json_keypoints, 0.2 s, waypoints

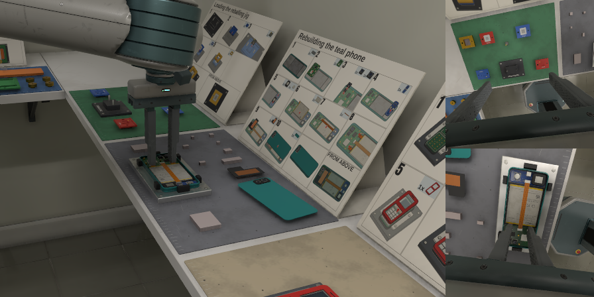R 546 -139 854, 0 0 -100, -100 -3 0, 33. L 555 247 1072, 0 0 -100, 0 -100 0, 128. Base. Camera 229 -1166 1314, 38 85 -38, 92 -39 4
{"right": {"points": [545.5, -139.4, 974.4, 572.1, -138.5, 854.4, 519.2, -140.3, 854.3]}, "left": {"points": [555.6, 247.3, 1192.3, 555.2, 173.3, 1072.3, 555.1, 321.3, 1072.2]}, "base": [0.0, 0.0, 0.000]}

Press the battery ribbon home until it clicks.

{"right": {"points": [565.5, -150.1, 995.5, 612.1, -148.7, 875.5, 519.1, -151.8, 875.5]}, "left": {"points": [554.9, 247.3, 1192.8, 554.7, 173.3, 1072.8, 554.7, 321.3, 1072.9]}}
